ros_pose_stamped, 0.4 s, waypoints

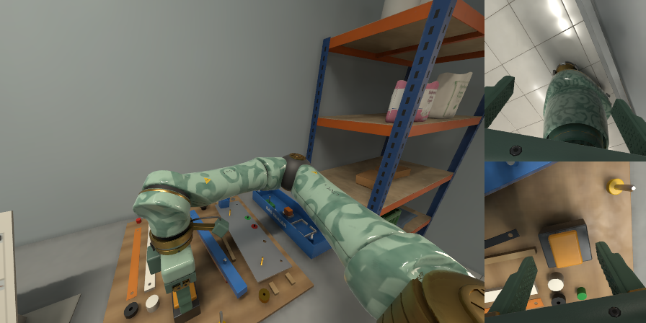R 463 -141 72, 1 0 -100, -95 32 -1, 68. L 330 350 63, -7 -1 -100, 49 -87 -3, 110. Base. Head -46 20. Camera 221 -67 425, 65 -67 -35, -72 -70 0
right_pose: {position: {x: 0.4631, y: -0.1412, z: 0.0723}, orientation: {x: -0.581, y: 0.814, z: -0.001, w: 0.004}}
right_gripper: {position: 0.0675}
left_pose: {position: {x: 0.3301, y: 0.3498, z: 0.0626}, orientation: {x: -0.966, y: -0.255, z: 0.036, w: 0.006}}
left_gripper: {position: 0.1100}
base: {forward: 0.0000, left: 0.0000, turn_left: 0.000}
head: {pan: -0.800, tilt: 0.355}

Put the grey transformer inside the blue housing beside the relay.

right_pose: {position: {x: 0.4622, y: -0.1403, z: 0.0305}, orientation: {x: -0.578, y: 0.816, z: -0.001, w: 0.004}}
left_pose: {position: {x: 0.3300, y: 0.3498, z: 0.0626}, orientation: {x: -0.966, y: -0.255, z: 0.035, w: 0.007}}
base: {forward: 0.0001, left: 0.0000, turn_left: 0.001}
